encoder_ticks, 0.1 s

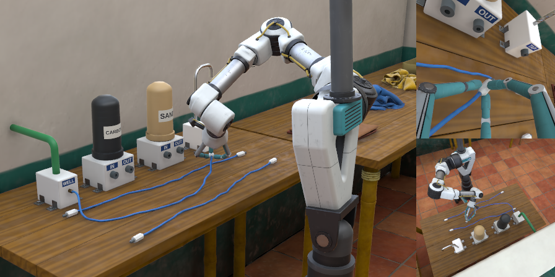R joints 119 31 -126 119 -117 97 20, 541 -262 63, 47 -60 -65, -51 -78 36, 13, tips 0 -14 198, 9 5 198, -13 8 199. Torso joints 288. Camera -509 1387 758, 51 -80 -31, -84 -54 0
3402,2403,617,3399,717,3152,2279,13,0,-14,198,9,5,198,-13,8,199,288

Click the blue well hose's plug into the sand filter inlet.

3420,2418,602,3471,641,3104,2231,0,0,-2,194,-1,0,195,4,-7,191,288
